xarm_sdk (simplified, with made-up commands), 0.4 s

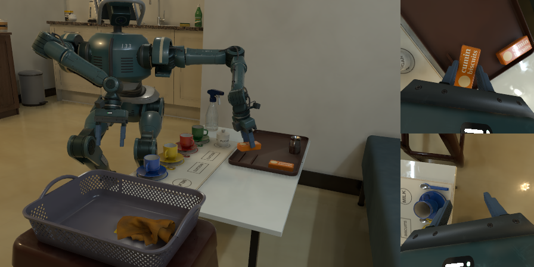R 489 86 122, 33 0 -94, 0 -100 0, 74. L 288 609 78, -14 31 -94, 91 42 0, 41. Base. Camera 1620 446 543, -95 -3 -31, -4 100 4
right.set_servo_cartesian([489.3, 85.9, 121.8, 179.9, -19.4, 0.2])
right.set_gripper_position(575)
left.set_servo_cartesian([288.0, 609.0, 77.9, -179.9, -20.0, 114.7])
left.set_gripper_position(318)
base.move(0.0, 0.0, 0.0)

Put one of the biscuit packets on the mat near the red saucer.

right.set_servo_cartesian([489.5, 85.7, 122.1, 179.9, -19.4, 0.2])
left.set_servo_cartesian([280.3, 539.8, 79.2, -179.9, -19.7, 137.3])
left.set_gripper_position(300)
base.move(-0.3, 0.1, 0.0)
